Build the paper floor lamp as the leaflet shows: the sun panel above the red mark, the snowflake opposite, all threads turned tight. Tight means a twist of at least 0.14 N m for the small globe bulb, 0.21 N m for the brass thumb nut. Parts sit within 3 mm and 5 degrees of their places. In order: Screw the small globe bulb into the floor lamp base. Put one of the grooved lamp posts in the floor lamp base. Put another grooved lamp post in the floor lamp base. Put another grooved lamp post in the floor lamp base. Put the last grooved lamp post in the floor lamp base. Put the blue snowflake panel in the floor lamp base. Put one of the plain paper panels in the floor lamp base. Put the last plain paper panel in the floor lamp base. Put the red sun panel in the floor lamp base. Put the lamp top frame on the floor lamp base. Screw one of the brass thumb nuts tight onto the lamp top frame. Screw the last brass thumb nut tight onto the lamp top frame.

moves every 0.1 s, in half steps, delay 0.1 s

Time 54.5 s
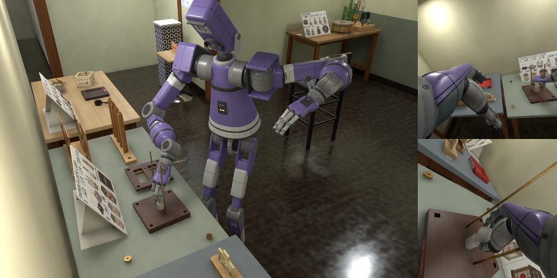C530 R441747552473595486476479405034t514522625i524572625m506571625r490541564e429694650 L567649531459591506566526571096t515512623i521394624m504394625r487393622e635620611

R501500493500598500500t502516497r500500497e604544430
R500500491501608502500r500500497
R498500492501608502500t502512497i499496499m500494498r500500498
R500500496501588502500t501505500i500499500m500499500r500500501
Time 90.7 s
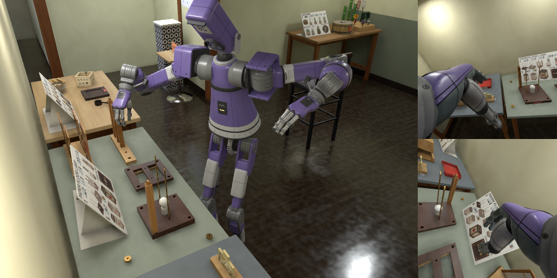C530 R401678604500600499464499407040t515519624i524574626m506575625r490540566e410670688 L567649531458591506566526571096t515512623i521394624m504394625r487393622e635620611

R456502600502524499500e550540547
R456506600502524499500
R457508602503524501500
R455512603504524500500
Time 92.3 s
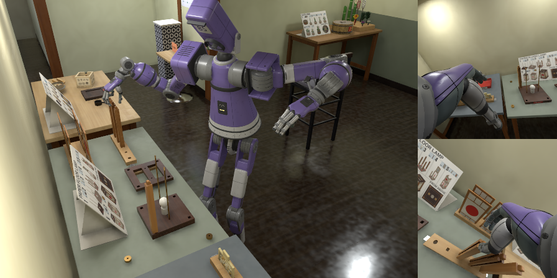C530 R367692686500600499413500450042t515518624i524575626m506575625r490540566e444686714 L567649531459591506566526571096t515512623i521394624m504394625r487393622e635620611

R496504509
hold
hold
hold
R504520500501502502500t500501500i500499500m500499500
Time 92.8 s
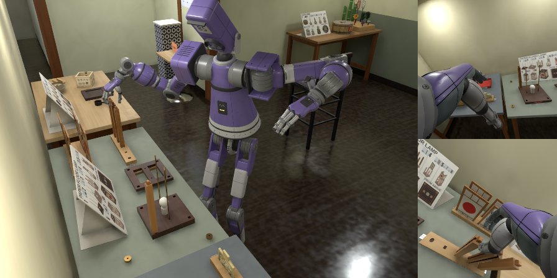C530 R366693688500600500412500452042t515518624i524575626m506575625r490540566e445686714 L567649531459591506566526571096t515512623i521394624m504394625r487393622e635620611

R507542501t500503500i500497500m500497500
R505558502t500505500m500498500
R503564501500502500500t501511498i499494499m500496499r500501498
R500560500t500501500i500498500m500500501r500500501
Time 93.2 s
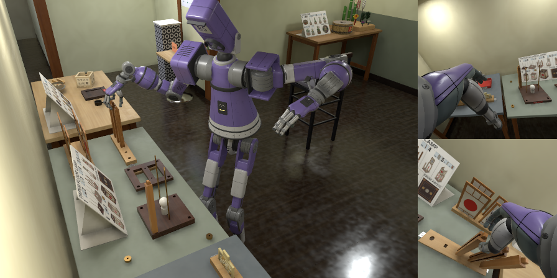C530 R366701688500600500412500452037t515521624i524573626m506573625r490540566e449689713 L568649531459591506566526571096t515512623i521394624m504394625r487393622e635620611

R500552500t500506499i500495499m500496499r500500499
R500532500t499498501i500499501m500499501r500500501
R500510500t500503500i500495500m500495500
Rt500502500i500496500m500496500r500500501
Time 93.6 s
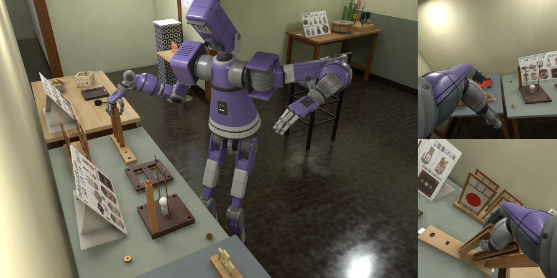C530 R366711688500600500412500453028t515526624i524569626m506570625r490540565e453692711 L567649531459591506566526571096t515512623i521394624m504394625r487393622e635620611

Rt500504500i500494500m500495500
Ri500495500m500495500
Rt500498500i500499500m500495500
Ri500501500m500495500
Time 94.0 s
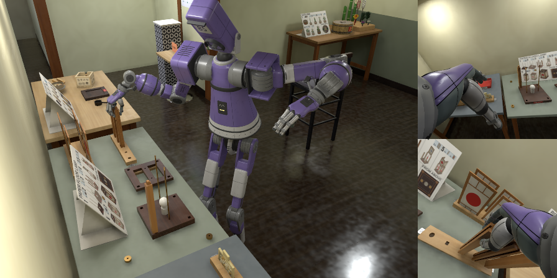C530 R366711688500600500412500453022t515528624i524564626m506565625r490540566e453692711 L567649531459591506566526571096t515512623i521394624m504394625r487393622e635620611

Rt501508498i499495499m500498499r500500499
Rt502519495i499490497m500495497r500500497
Rt502527491i498486495m499492495
R500496500t502525492i498487496m499490496r500500497
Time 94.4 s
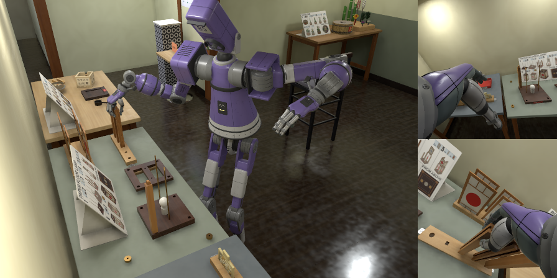C530 R366711688500600500412500453020t515528624i523563626m506563625r490540565e453692711 L567649531459591506566526571096t515512623i521394624m504394625r487393622e635620611

R500492500m499490496r500500497
R500486500
R500480500t503523492r500500497
R500474500
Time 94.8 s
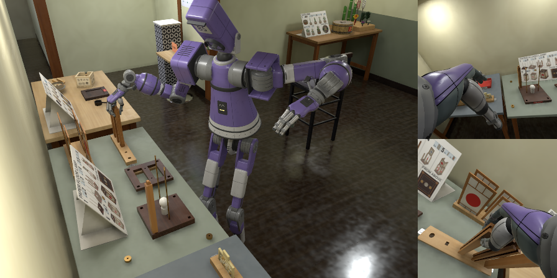C530 R366709688499600500412500453018t515529624i523563626m506563625r490540561e453692712 L567649531459591506566526571096t515512623i521394624m504394625r487393622e635620611

R500468500r500501497
R500464500
R500468500
R500480500r500501498
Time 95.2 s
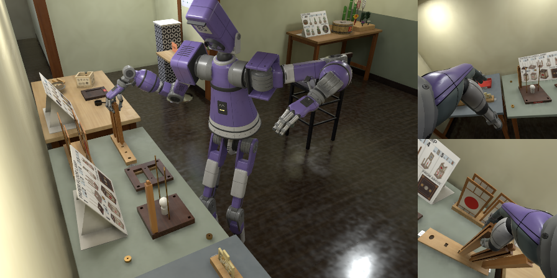C530 R366703688500600500412500453018t515529624i523563626m506563625r490541558e450690713 L567649531459591506566526571096t515512623i521394624m504394625r487393622e635620611

hold
R500498500
hold
R500500496
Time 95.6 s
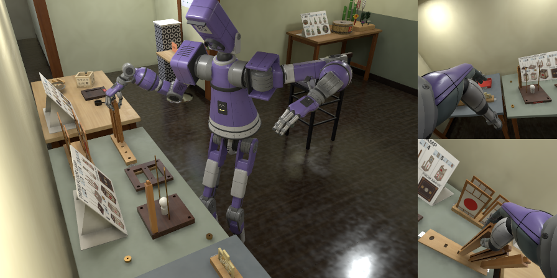C530 R366701688500600500412500453018t515529624i523563626m506563625r490542556e449689713 L567649531459591506566526571096t515512623i521394624m504394625r487393622e635620611

R496500475500506500500
R493498450500514500500
R489496423500522500500
R486494404500528500500
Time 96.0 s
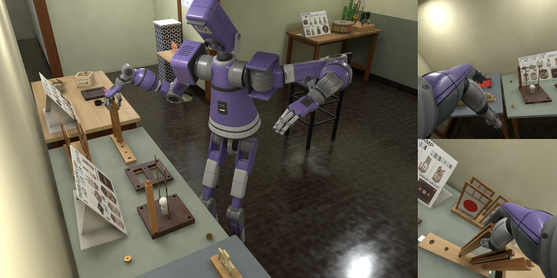C530 R365701681500600500409500460018t515529624i523563626m506563625r490542556e446690710 L567649531459591506566526571096t515512623i521394624m504394625r487393622e635620611

R488494394500530500500
R493494392498530501500
R501494390498528501500
R511494392498526501500
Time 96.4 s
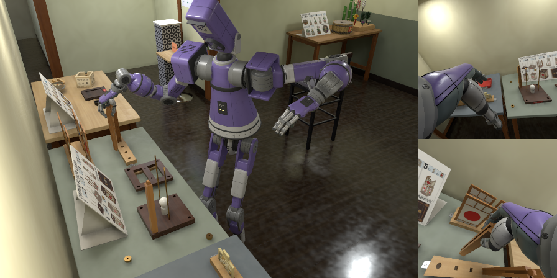C530 R363699658500600500402500481018t515530624i523563626m506563625r490542556e436691700 L567649531459591506566526571096t515512623i521394624m504394625r487393622e635620611

R524496392498524501500e461508435
R537496399500520500500e471510432
R552496403500516500500e479510435
R563496411498512501500e486508440
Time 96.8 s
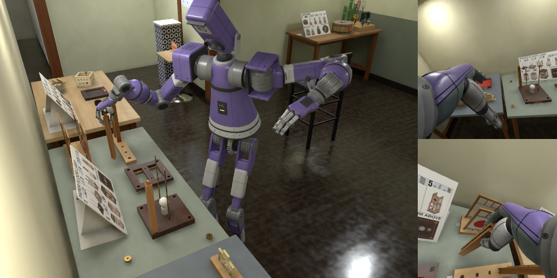C530 R368699638499600500400499496018t515530624i523563626m506563625r490542556e430692690 L567649531459591506566526571096t515512623i521394624m504394625r487393622e635620611

R563500429
R557500445499502498500e489500470
R555498448497502499500i498486495r500501499e448450512
R560498450e411400537
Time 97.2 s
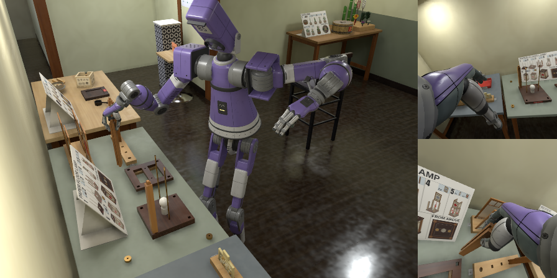C530 R381698622499600499400499502018t515530624i523563626m506563625r490542556e427693679 L568649531459591506566526571096t515512623i521394624m504394625r487393622e635620611

R566500454e408384517
R570502456e420390488
R563502460500500496500e439406468
R559500462e452418453
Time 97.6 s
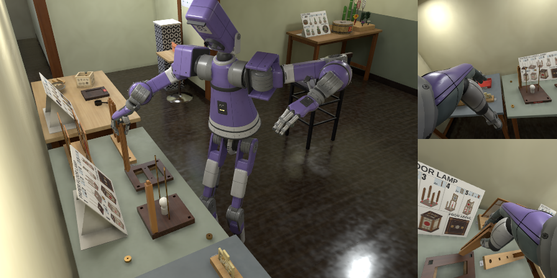C530 R394698611497600499400497503018t515529624i523563626m506563625r490543555e409672682 L567649531459591506566526571096t515512623i521394624m504394625r487393622e635620611

R557500463e463428443
R559500462e468432431
R560498459e478438424
R564500455e488444412
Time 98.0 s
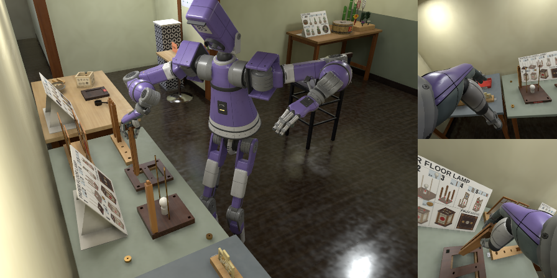C530 R409699601498600499400498503018t515529624i523563626m506563625r490543555e400653665 L567649531459591506566526571096t515512623i521394624m504394625r487393622e635620611

R574500447e498444394
R587500441e509448375
R590498439500498500500e524458374
R590498439500496500500e539464380
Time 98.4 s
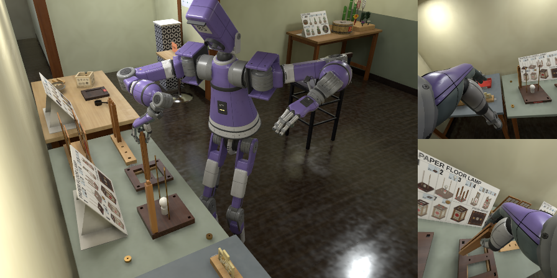C530 R425699589499600499400499503018t515529624i523563626m506563625r490543555e401643640 L567649531459591506566525571096t515512623i521394624m504394625r487393622e635620611

R592500438499492498500e550458386
R592502438499486498500e557452394
R585504446500474500500e555450412
R573506457500462500500e548450438
